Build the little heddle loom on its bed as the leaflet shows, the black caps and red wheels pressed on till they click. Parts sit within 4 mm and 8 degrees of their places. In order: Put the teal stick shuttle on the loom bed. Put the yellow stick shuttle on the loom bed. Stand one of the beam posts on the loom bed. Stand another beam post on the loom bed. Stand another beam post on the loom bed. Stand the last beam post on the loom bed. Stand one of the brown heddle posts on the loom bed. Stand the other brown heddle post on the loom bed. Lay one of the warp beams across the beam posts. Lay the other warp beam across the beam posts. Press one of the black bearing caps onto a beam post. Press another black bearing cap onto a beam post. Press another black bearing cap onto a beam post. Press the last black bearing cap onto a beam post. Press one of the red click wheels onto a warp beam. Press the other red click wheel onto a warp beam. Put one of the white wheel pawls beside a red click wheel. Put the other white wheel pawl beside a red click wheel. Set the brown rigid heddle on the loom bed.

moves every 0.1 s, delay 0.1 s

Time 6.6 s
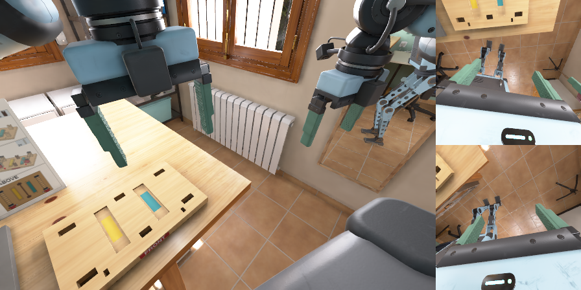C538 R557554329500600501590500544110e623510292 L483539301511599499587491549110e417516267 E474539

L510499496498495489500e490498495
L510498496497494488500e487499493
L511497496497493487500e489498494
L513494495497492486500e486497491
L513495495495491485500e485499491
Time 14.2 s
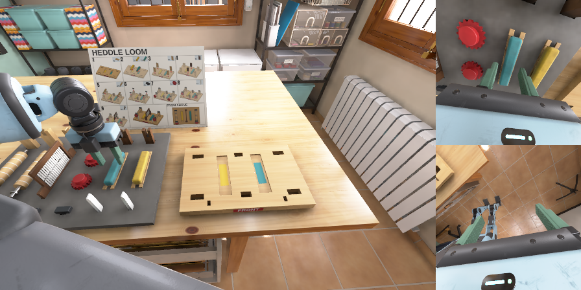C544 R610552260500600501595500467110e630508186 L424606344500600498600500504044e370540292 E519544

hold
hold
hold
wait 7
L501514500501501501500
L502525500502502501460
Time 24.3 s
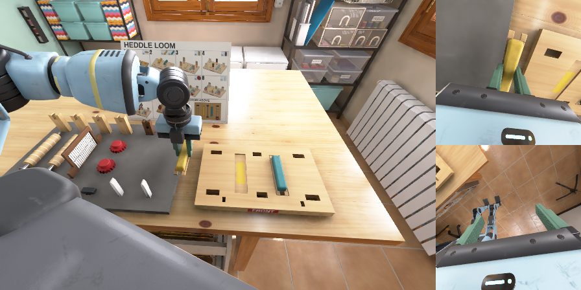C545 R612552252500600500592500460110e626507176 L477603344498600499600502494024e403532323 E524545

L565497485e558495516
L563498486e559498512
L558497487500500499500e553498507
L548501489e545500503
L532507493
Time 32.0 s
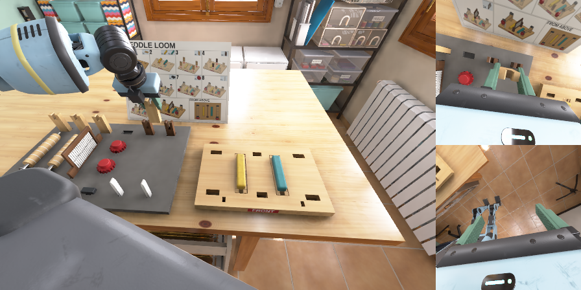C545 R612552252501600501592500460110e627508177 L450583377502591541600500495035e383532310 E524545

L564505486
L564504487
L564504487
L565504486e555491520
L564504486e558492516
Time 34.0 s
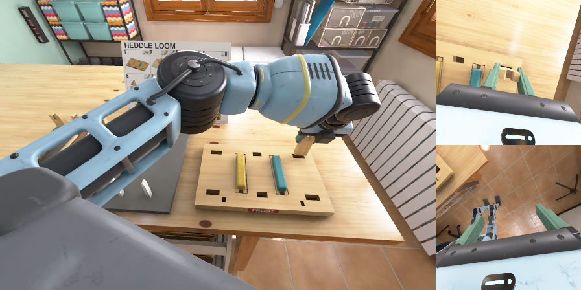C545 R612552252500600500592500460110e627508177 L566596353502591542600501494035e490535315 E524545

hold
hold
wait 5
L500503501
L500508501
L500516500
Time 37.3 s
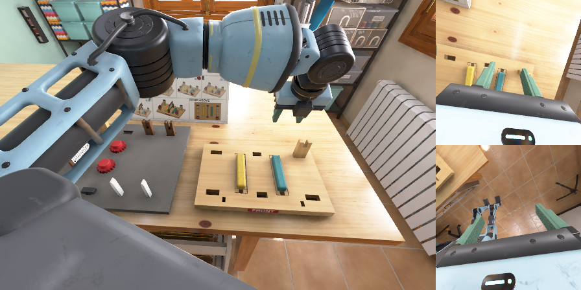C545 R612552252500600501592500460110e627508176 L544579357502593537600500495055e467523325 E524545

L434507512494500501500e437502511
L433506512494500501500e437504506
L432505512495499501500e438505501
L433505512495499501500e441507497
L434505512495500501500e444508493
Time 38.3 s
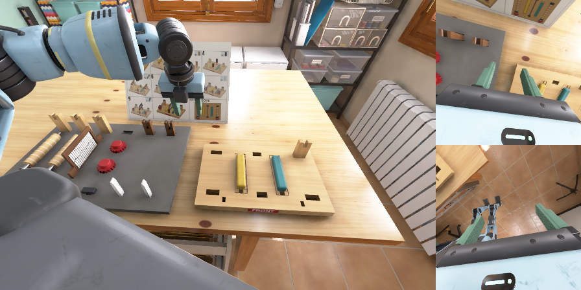C545 R612552252500600501592500460110e627508177 L473584370501598519600500494055e404528324 E524545

L434504512496500501500e465508480
L435504512496500501500e469509480
L434504512495499501500e474510482
L435503512495499501500e478507482
L435505512495500501500e484506487
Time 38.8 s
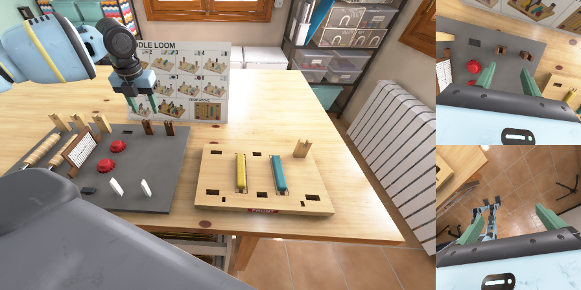C545 R612551252500600501592500460110e627508176 L438585376500599511600500494055e386533313 E524545

L435504512495500500500e488504490
L435506511495500501500
L441502511497500501500
L447504509497500501500
L464510507498500501500
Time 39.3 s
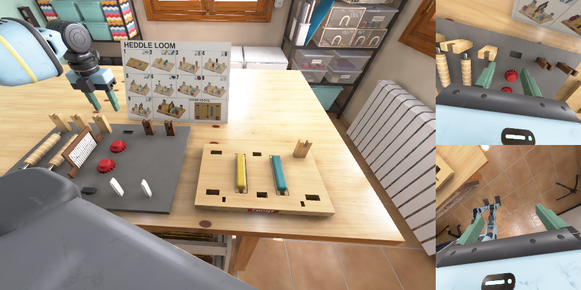C545 R612552252500600501592500460110e627508177 L404588381500600502600500494055e380536308 E524545

L482516504499500501500
L494513502
L499506501
L500502501500500500500
hold
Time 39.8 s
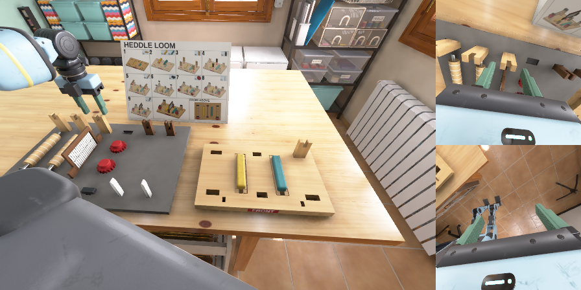C545 R612552252500600501592500460110e627508177 L393593383499600499600501494055e380538308 E524545

L500500500
hold
L500501500
L501509500
L500518500
L500524500
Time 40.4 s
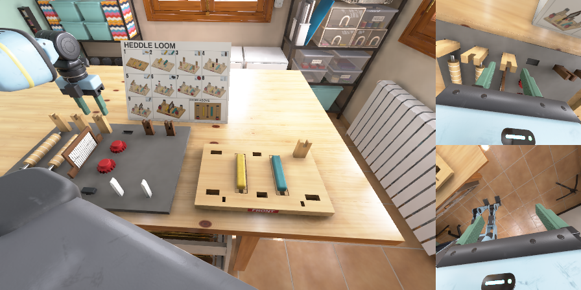C545 R612552252500600501592500460110e627508177 L393595384499600499600501494055e380539308 E524545

L500524500500500500460
L500515500500500500460
L500505500500500500460
L500500500500500500464
L500498500
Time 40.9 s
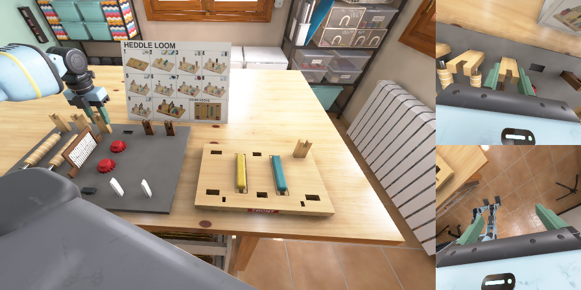C545 R612552252500600501592500460110e627508177 L393604383499600499600501494036e381541308 E524545

L500487500e500493500
L502474499
L512466494
L523467489
L538478485
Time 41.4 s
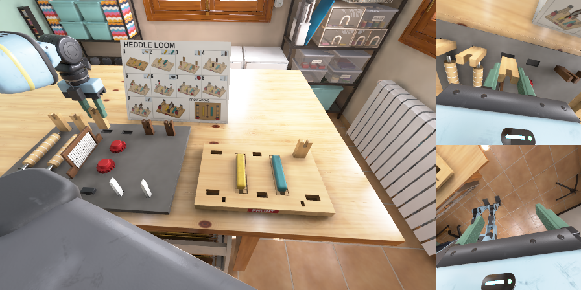C545 R612551251500600501592500460110e627508176 L395594382499600499600501494035e380538307 E524545

L549492480
L556500477
L559501476e505495504
L560501475e510493509
L561501475e513492511
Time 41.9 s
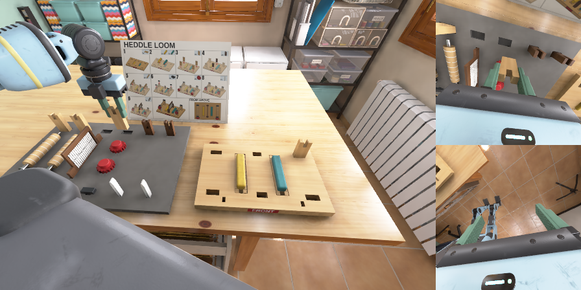C545 R612552252500600500592500460110e627508177 L421589372499600499600501494035e380536308 E524545

L560502475
L560500476
L560502475
L560501475e530491520
L560500475e534489520
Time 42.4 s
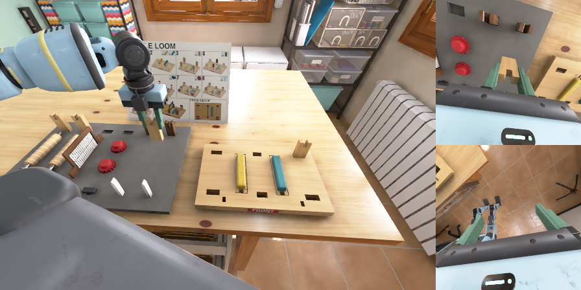C545 R613552252500600500592500460110e627508177 L453590359499600499600501494035e391533316 E524545

L560500475e538491520
L560501475e542492519
L560501475e547493518
L560501475e549492515
L559501476
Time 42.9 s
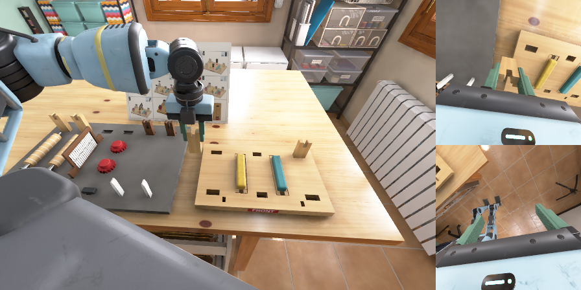C545 R612552252501600500592500460110e627508177 L486590346499600499600501494035e412528327 E524545

L560500476
L560501475
L560500475e557496501
L559501475e558497497
L560500475e557500493
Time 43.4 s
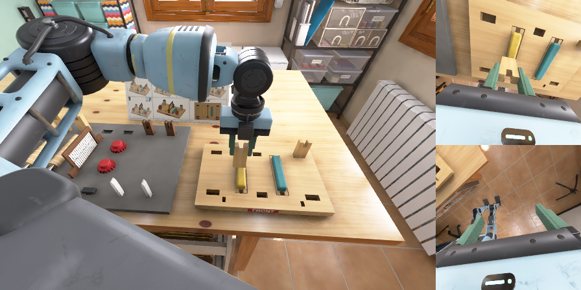C545 R612552252501600500592500460110e627508177 L517590333499600499600501494035e442526331 E524545

L560501475e559501488
L560500475
L557501476
L552501478
L544502482
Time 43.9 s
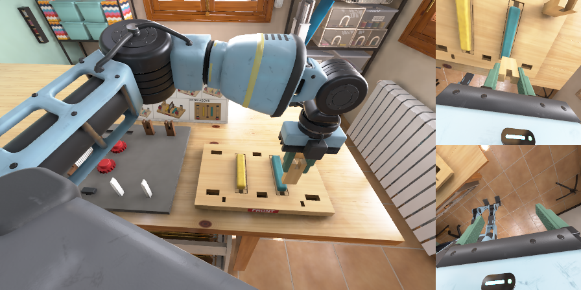C545 R612552252501600500592500460110e627508177 L549591320498600499600501494035e474527324 E524545

L529510489
L515518495e514508492
L505514499
L500505501
L499501501
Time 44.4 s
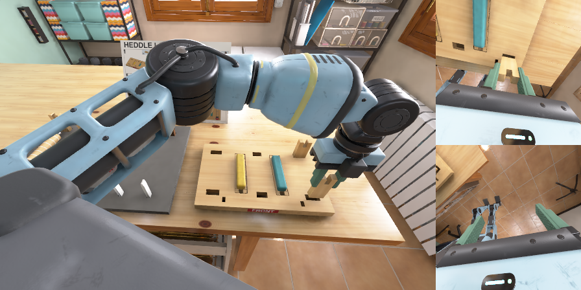C545 R612552252500600500592500460110e627508176 L563596314499600499600501494035e487531316 E524545

hold
hold
L500500500
L500501500
L500504500
L500508501
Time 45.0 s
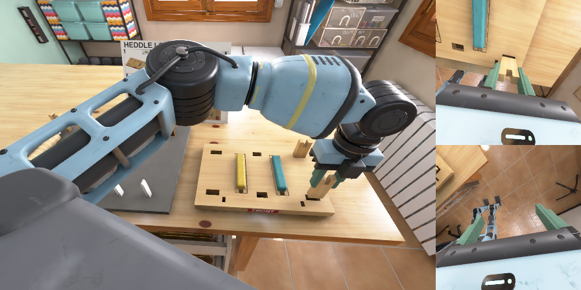C545 R612552252500600501592500460110e627508176 L563596314499600499600501494035e487532317 E524545

L500515501
L500520500
L500514500
L500505500
hold
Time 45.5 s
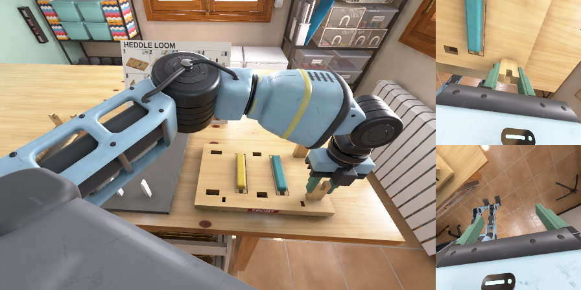C545 R612552252500600501592500460110e627508177 L563603314499600499600501494035e488536317 E524545

hold
L500502500500500500519
hold
hold
hold
L500497500
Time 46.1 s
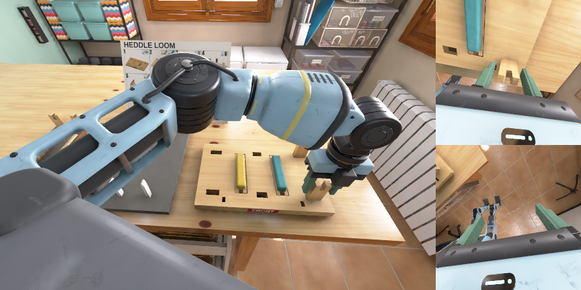C545 R612552252500600500592500460110e627508176 L563604314499600499600501494054e488536317 E524545

L500485500
L498471500
L492455502e492472501
L483447506
L466456513
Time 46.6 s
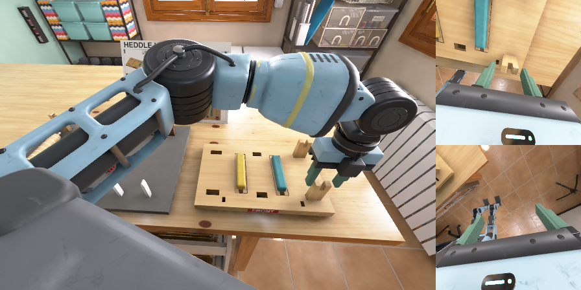C545 R612552252500600501592500460110e626508176 L562592314499600500600501494054e486529317 E524545

L450474519500500500500
L441490524501500500500e442488522
L438499525
L437504523
L437504523500500501500
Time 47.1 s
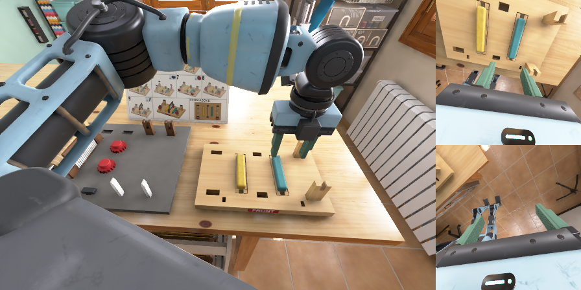C545 R612552252500600501592500460110e627508176 L537579324500600501600500494054e460520327 E524545

L437504524501500501500e438501505
L437504524
L437504524
L437504524501500501500
L439504524e444508488
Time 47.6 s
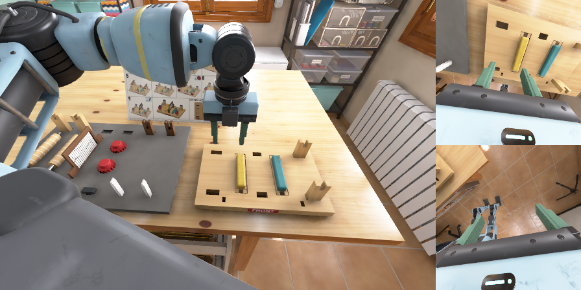C545 R612552252500600501592500460110e627508177 L503581337500600502600500494054e426523329 E524545

L438504524e446509484
L438504524e449510481
L438503524501500500500e452511478
L438504523e457513477
L438503523e461513476
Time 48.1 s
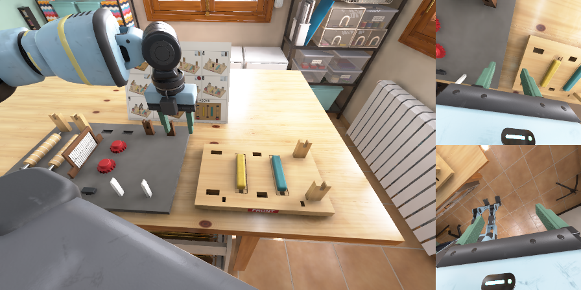C545 R612552252500600501592500460110e627508177 L469583349500600503600500494054e398529320 E524545

L438503524501499500500e466512476
L438503524e471512477
L438503524501500501500e475511478
L438503523502500501500e479509480
L438504523
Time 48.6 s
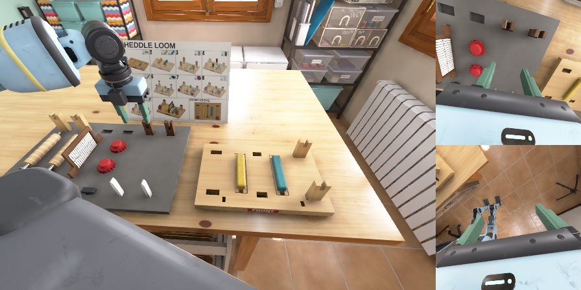C545 R612552252500600501592500460110e627508177 L436585362500600504600500494054e380535307 E524545

L438503524501500500500
L439502524
L438504524501500501500
L439504524
L440503523502500500500
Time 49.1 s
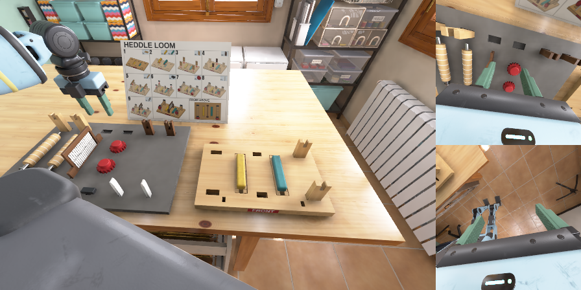C545 R612551252500600501592500460110e627508176 L402587374500600506600500494054e373539300 E524545

L444502522e504496505
L451504520
L467509515
L484517508
L495513504
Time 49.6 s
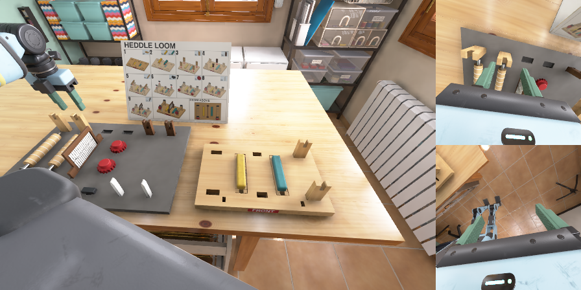C545 R612552252500600501592500460110e627508177 L375590384501600507600499494054e376538303 E524545

L499506502
hold
hold
hold
hold
L501509500
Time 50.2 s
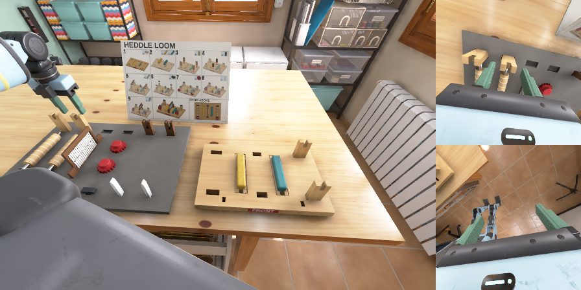C545 R612552252500600501592500460110e627508177 L373593385500600507600500494054e377539304 E524545

L501518500
L500524500500499501500
L500523500501499501460
L500515500501500500460
L500506500500500500460
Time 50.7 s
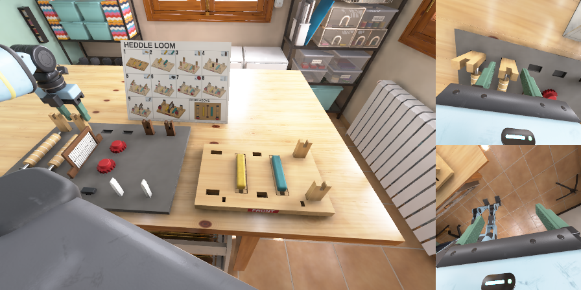C545 R612552252500600500592500460110e627508176 L373602385499600508600501495054e376542304 E524545

L500500500500500500460
hold
hold
L500498500
L500486500
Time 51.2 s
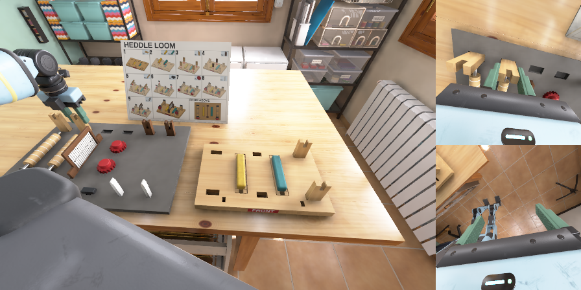C545 R612552252500600501592500460110e627508177 L373604385499600508600501495035e376542304 E524545

L501471499
L506455497
L513446492
L527450484
L541463477e490494488
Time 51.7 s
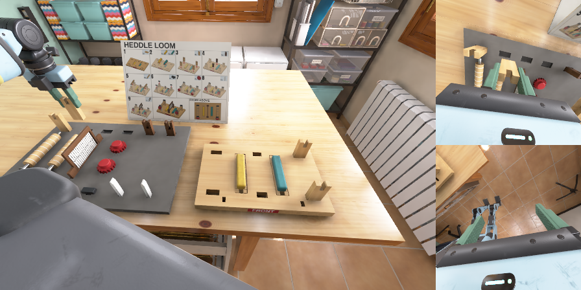C545 R612552252500600501592500460110e627508176 L377583383499600508600501495035e375539302 E524545

L551481472e491498488
L556495469
L558505468
L557509468
L557510468
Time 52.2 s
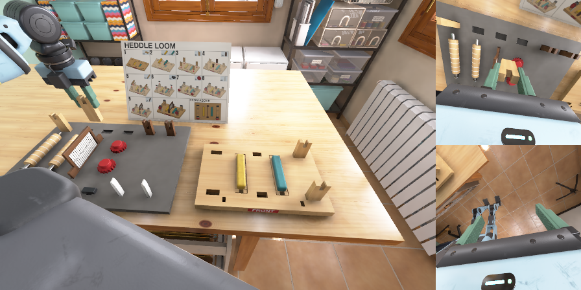C545 R612552252500600500592500460110e627508177 L405577368498600509600502495035e371539297 E524545

L559510467
L559510467e507494511
L559510468e512491515
L559509468e515490518
L559510468e520490522
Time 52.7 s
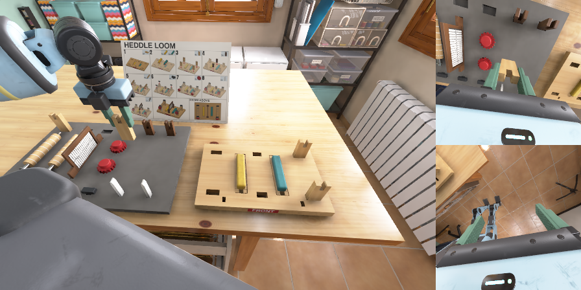C545 R612552252500600500592500460110e627508177 L436582351499600509600502495035e374537300 E524545

L559510467e526489526
L559510467e531487528
L558510467e539487530
L558509467499501499500e545487530
L558510467e550488529
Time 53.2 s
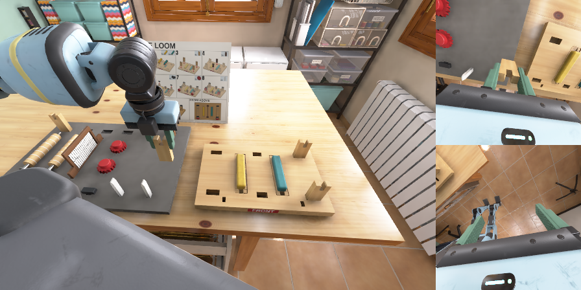C545 R612552252501600500592500460110e627508177 L467586334499600509600502495035e389530314 E524545

L557508468e555488526
L553509470
L544510475
L529514484
L514519492
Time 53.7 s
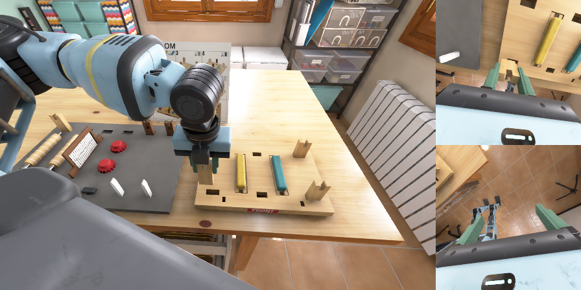C545 R612552252500600500592500460110e626508177 L493591319499600508600501494035e417526328 E524545

L505516497
L501507499
hold
hold
hold
hold
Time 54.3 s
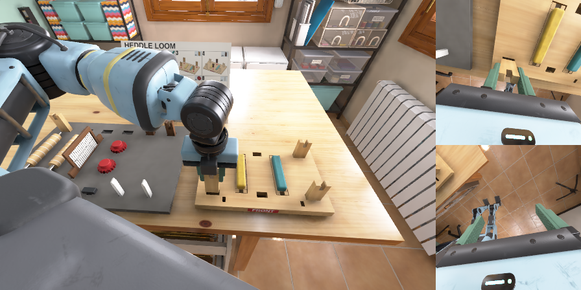C545 R612552252500600501592500460110e627508177 L496596318500600508600501494035e421528329 E524545

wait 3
L501504501
L502509501501499500500
L501517501
L500520500e504507502
L500514500
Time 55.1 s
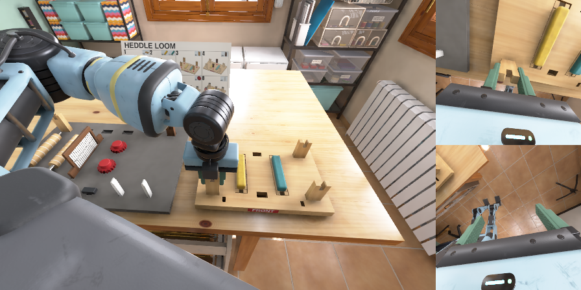C545 R612552252500600501592500460110e627508177 L496601318499600509600501495036e422530330 E524545

hold
hold
L500502500
L500502500499500500519
hold
hold
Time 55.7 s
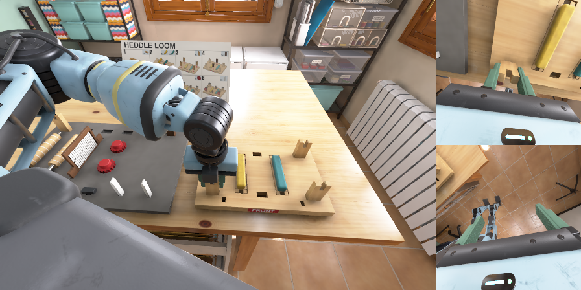C545 R612552252500600501592500460110e627508177 L496603318499600509600501495036e423531330 E524545

hold
L500497500
L500485500
L500470500
L495454502501500500500
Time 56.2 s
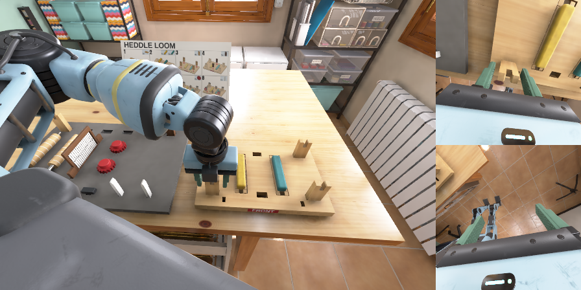C545 R612552252500600501592500460110e627508176 L496601318499600508600501495055e422530330 E524545

L487445506e482475489
L471452514501500500500e465480484
L455465522502500500500
L445484527503500500500
L441498528503500500500
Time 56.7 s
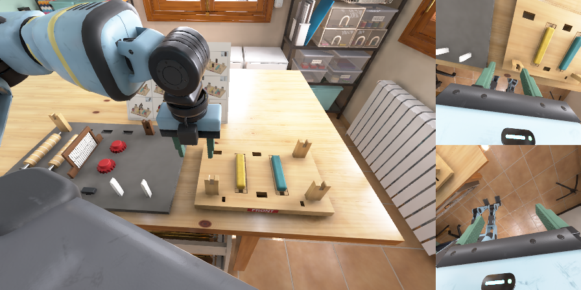C545 R612552252500600501592500460110e626508177 L484577324500599511600501495055e407521323 E524545

L440504529503500501500
L441506529503500501500
L440506530503500500500
L440506530503500500500
L440506530504500501500
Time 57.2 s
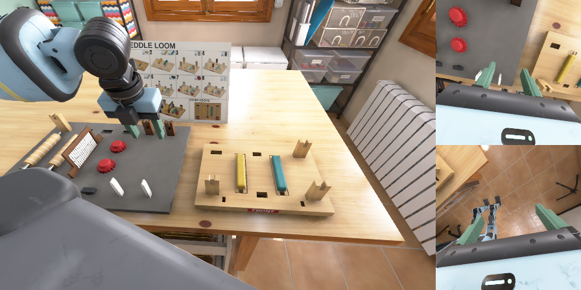C545 R612552252500600501592500460110e627508177 L453578339501599516600500495055e380533307 E524545

L441507530504500501500
L440507530504500501500
L440506530503500500500
L439506530503500500500
L440506530504500500500
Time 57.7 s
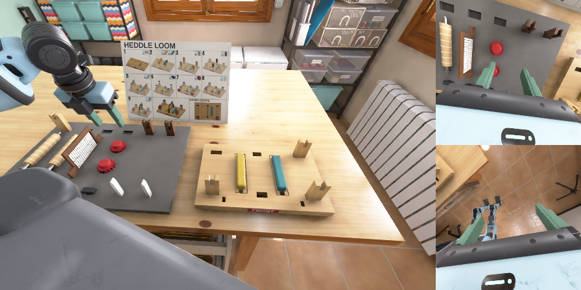C545 R612552252500600501592500460110e627508177 L420582355501598521600500494055e366542290 E524545

L440505530504500501500
L441505530504500501500e497506492
L441506530504500500500e499504497
L440506530504499500500e501501502
L440505531504499500500
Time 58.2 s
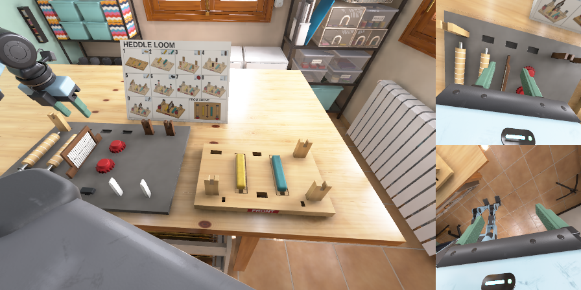C545 R612551251500600500592500460110e626508176 L388584369501596527600500494055e363545283 E524545

L442507530503500501500
L446505529503500501500
L454506525503500500500e511493520
L469511518503500500500e508494515
L483516511e504497509
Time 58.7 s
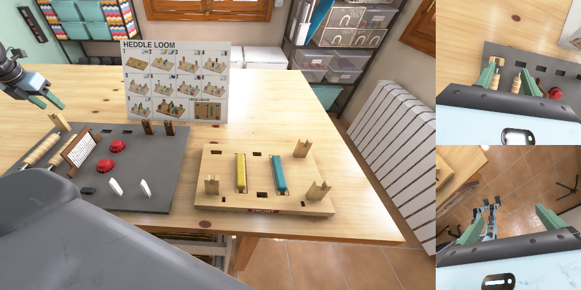C545 R612551251500600501592500460110e627508176 L358587384502595531600500494055e367543291 E524545

L494514506e503500504
L499506503
L501501501
hold
hold
